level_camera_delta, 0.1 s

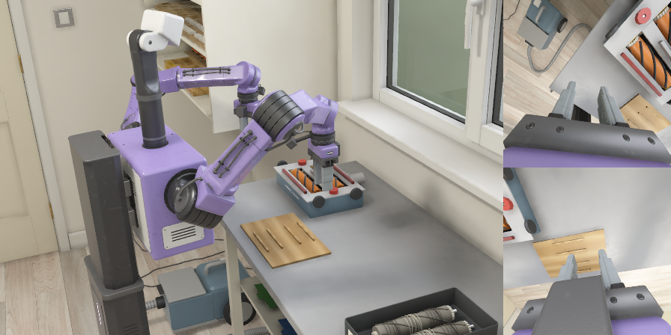R 152 767 1639, 0 100 1, 33 1 -94, 40. L -51 766 2046, 0 100 0, 76 0 -65, 40. Base. Camera 964, -2 40 92, 100 6 0

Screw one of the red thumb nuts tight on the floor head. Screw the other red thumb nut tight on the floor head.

R500500499499500500500 L500501501500500500500 B500500500
